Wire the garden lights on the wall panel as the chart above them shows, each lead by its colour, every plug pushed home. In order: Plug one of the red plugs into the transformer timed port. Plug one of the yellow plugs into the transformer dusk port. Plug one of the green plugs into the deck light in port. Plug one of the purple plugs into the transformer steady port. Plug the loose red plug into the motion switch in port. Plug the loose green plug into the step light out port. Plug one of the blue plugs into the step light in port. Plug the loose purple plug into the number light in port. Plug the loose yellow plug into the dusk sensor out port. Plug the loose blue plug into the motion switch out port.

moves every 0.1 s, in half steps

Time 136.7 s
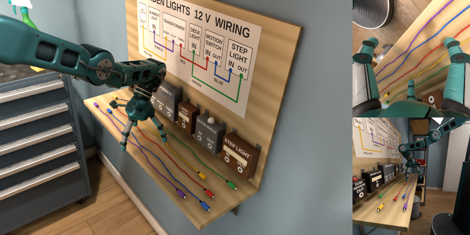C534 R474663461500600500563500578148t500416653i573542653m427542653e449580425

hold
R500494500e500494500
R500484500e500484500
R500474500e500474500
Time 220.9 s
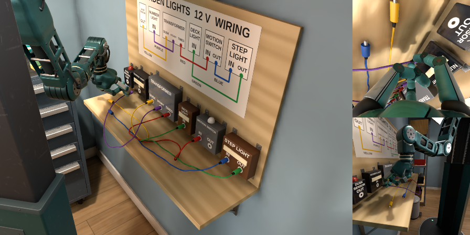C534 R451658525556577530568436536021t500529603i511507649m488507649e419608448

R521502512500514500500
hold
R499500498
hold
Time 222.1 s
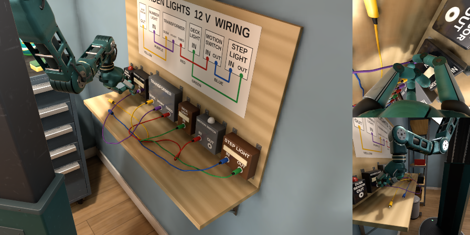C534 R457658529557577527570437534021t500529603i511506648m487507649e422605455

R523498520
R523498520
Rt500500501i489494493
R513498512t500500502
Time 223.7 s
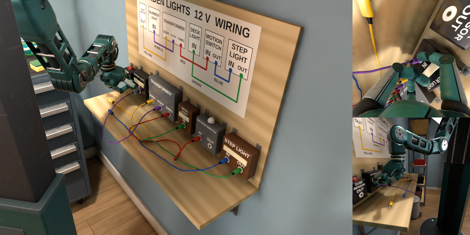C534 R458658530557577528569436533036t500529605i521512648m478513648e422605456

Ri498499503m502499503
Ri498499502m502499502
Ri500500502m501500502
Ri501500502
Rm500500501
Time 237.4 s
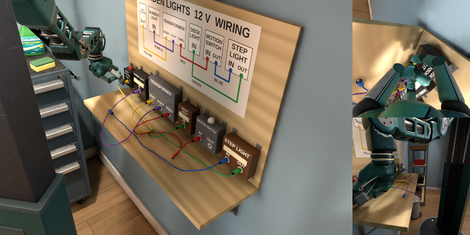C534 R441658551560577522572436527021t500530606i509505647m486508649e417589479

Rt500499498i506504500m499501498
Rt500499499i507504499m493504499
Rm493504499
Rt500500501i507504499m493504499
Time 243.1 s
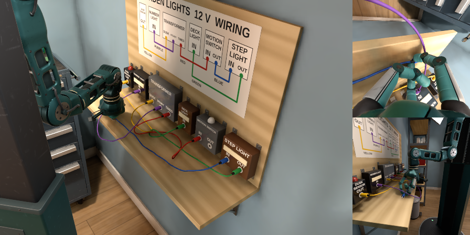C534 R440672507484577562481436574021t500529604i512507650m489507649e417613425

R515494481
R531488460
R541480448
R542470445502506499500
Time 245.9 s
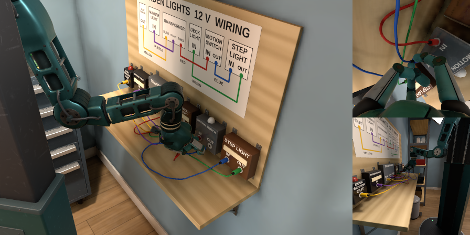C534 R521658435558577527569436533021t500529604i512507650m489506649e434611421

R506500504500498500500
R513500507499498503500
R516500510
R517500512
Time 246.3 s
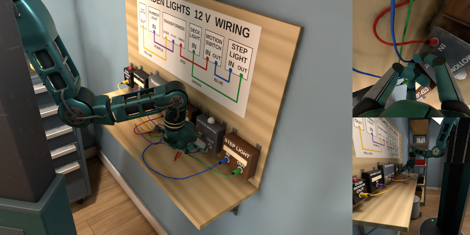C534 R523658437557578527570437534021t500529604i512507650m489506649e437610421

R516500514
R517498516
R522498518t500501502
R525498519501498497500t500500499
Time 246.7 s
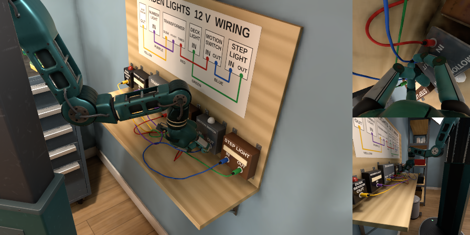C534 R525658439557578527570437533021t500529605i512507649m489506649e440609422

R524498517
hold
R512498510
R507498505t500500501
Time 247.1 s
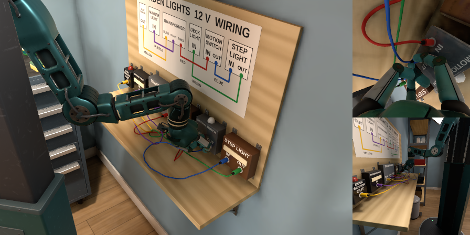C534 R525658439557578527570437533021t500529603i512507649m489507649e440609422

R504498503
R500498500
hold
hold
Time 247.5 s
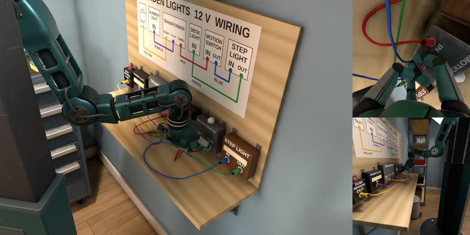C534 R525658439557577527570437534021t500529604i512507649m489507649e439609422

Rt500500502i503502498m497502498
Rt500500499i507504499m493504499
hold
Ri507504499m493504498
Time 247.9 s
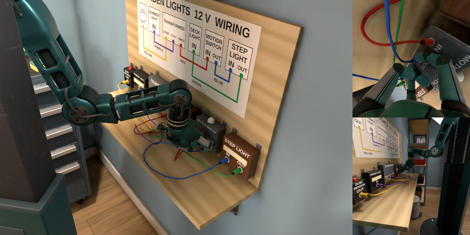C534 R525658439557577528569436534029t500529603i517510648m483510648e439609422

Ri506503502m493504502
Rt500500501i503502504m496502504
Ri500500503m501500503
Rt500500502i499499503m502499503
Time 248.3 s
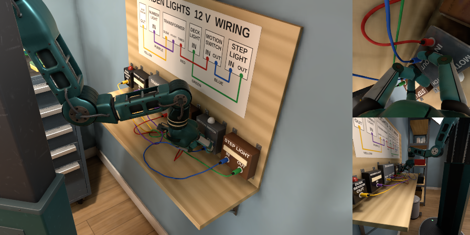C534 R525658439557577528569436534035t500529604i521512651m479512650e439609422

Rm501499502
Rt500500502
hold
hold
R490484494501500493500
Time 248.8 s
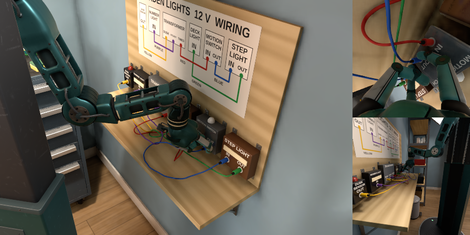C534 R525657439558577528569436534035t500529606i520512653m479512652e439609422

R477468485501498488500
R458460470501494488500
R443456457499490489500
R431456447496488488500
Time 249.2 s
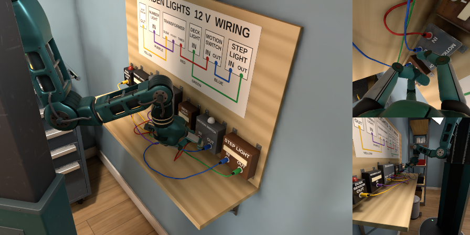C534 R515648431563572531561430537034t500529606i520512653m479512652e428612420

R427458443495486489500
R428460444496486491500
R432462449495486494500
R446468460493488495500
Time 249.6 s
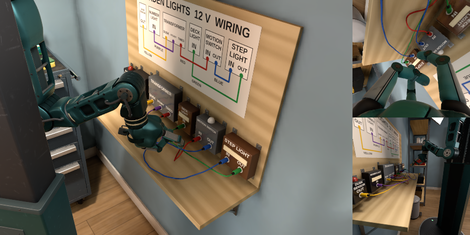C534 R500639420564569535552428546035t500529606i520512653m479512652e414613419

R461478470494492496500
R480490483
hold
R500500500500500500500
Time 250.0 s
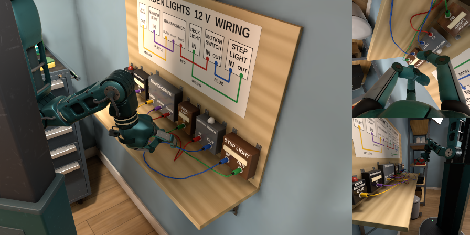C534 R496637417564569535550429549035t500529606i520512653m479512652e411613420

hold
hold
hold
hold
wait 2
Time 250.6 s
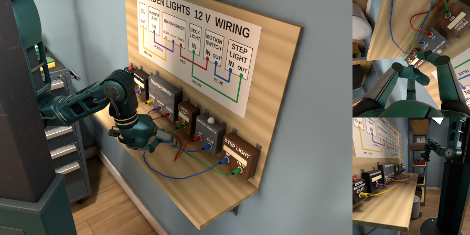C534 R496637417564569535550429549034t500529606i520512653m479512652e411613420

hold
hold
hold
hold
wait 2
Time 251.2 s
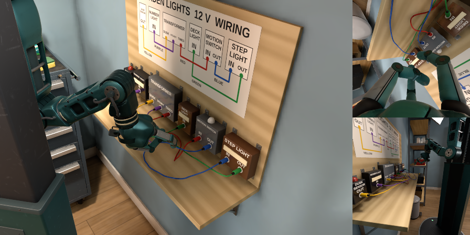C534 R496637417564569535550429549034t500529606i520512653m479512652e411613420

done
